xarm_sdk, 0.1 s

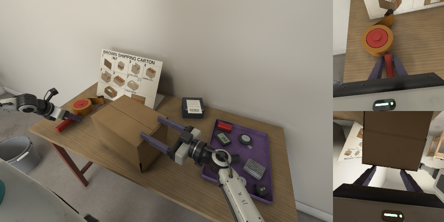R 465 -111 206, 18 98 -6, -98 18 0, 89. L 490 388 20, 58 0 -82, -1 -100 0, 36. Base. Camera 125 -308 642, 68 29 -67, 41 -91 3
right.set_servo_cartesian([464.7, -111.3, 205.7, -177.5, 86.5, -98.1])
right.set_gripper_position(594)
left.set_servo_cartesian([490.0, 388.4, 20.4, -179.7, -35.1, -0.5])
left.set_gripper_position(239)
base.move(0.0, 0.0, 0.0)

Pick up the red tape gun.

right.set_servo_cartesian([466.1, -112.8, 188.2, -178.5, 83.9, -99.2])
left.set_servo_cartesian([491.0, 388.4, 19.2, -179.7, -35.1, -0.5])
left.set_gripper_position(2)
base.move(0.1, 0.0, 0.0)
